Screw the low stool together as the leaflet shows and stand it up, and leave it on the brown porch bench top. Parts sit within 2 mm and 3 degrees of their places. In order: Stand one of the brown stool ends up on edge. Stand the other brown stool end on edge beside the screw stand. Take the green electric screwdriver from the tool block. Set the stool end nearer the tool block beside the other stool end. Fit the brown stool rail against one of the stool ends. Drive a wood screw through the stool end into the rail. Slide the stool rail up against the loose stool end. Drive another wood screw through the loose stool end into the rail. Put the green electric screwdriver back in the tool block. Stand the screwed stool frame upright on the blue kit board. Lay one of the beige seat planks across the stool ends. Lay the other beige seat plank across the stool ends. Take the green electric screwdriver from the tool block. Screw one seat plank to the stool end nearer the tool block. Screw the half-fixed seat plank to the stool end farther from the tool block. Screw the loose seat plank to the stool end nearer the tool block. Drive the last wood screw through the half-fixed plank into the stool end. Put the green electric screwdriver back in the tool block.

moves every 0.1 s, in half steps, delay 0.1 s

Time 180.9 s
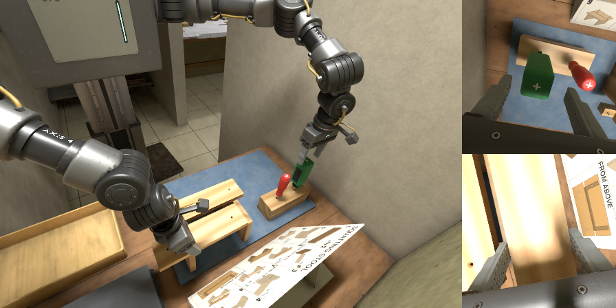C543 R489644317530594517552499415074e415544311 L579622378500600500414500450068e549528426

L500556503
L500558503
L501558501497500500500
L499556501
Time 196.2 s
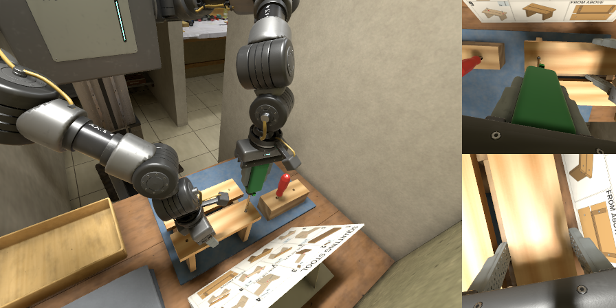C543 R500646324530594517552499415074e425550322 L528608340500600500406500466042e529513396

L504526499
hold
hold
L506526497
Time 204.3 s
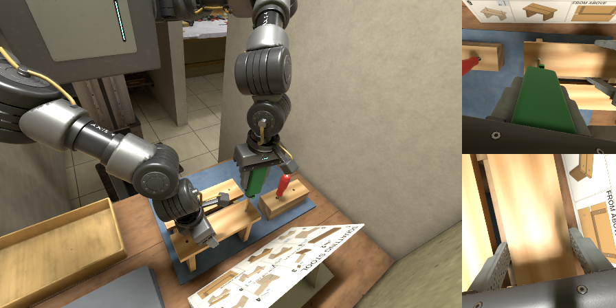C543 R500646324530594518552500415074e426551323 L528611340501600499406500465042e529515396

R504506499499500499514 L503498500
L501482501
L496464507
L475458528503500500500
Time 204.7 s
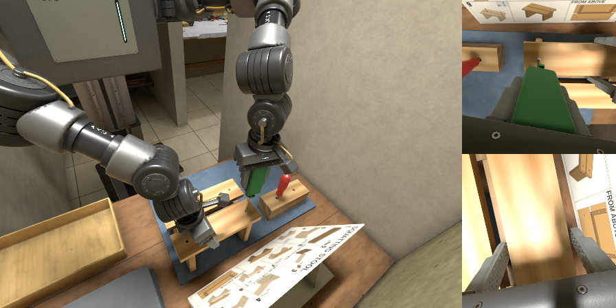C543 R501647323530594518552500415088e425550322 L528609340500600500406500467042e530513398

R499494501 L446464551504500501500
R494478500500500500500 L426478574506500503500
R492462497500500500460 L418494585506500503500
R483452492506502500460 L422512589504500504500
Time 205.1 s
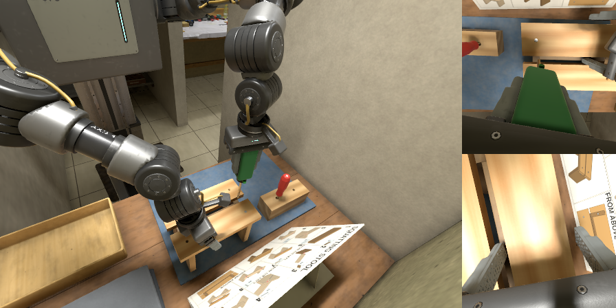C543 R500644323530594518552499415088e424547320 L517603351499600502406500467042e534508404

R475448486514506500460 L426526588504500504500
R460458477524510499472 L435550574501500501500
R452472475533512499500 L438572557499500499500e504546490
R448482473538514499500 L442586535496500499500e496560476
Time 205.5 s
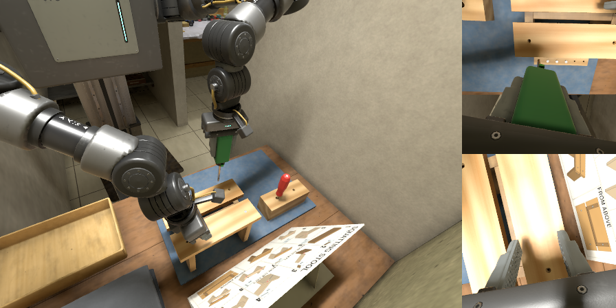C543 R495635320531591526548509413040e414543310 L503611368498600504406500467042e537514407

R450488476540516500500 L449582517494500497500e487562467
R455492480538516501500 L466566506e492552475
R459494484537516503500 L482548504496500499500e492540483
R465494490537518503500 L493524501497500500500e496522493
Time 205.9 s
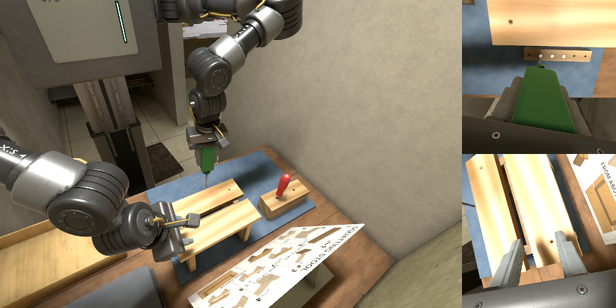C543 R485632315535581546538532413040e404547303 L494626371500600501406500467042e535525401

R466500494535518504500 Le497508497
R467500493535518504500
R469506494535520504500
R470508499535520504500
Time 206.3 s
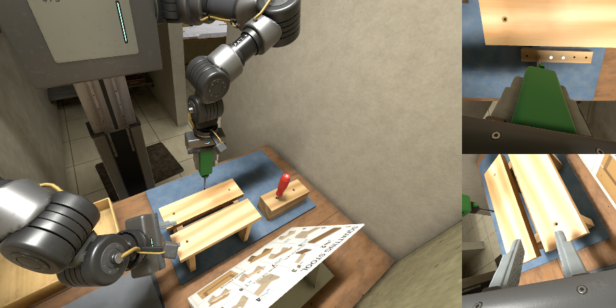C543 R478632314540569560526554420040e397554301 L494628371500600500406500467042e535526401

R473510501535520504500
R475510503535520504500
R477512506535520504500
R477514506534520503500
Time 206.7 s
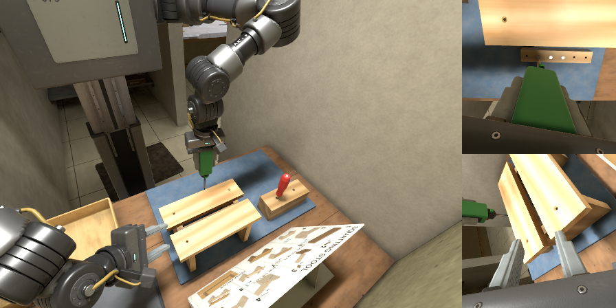C543 R473634314547555569513573433040e390563300 L494628371500600500406500467042e535526401

R477516508534520503500
R476518510534520503500
R477518511534522503500
R479518513535520501500
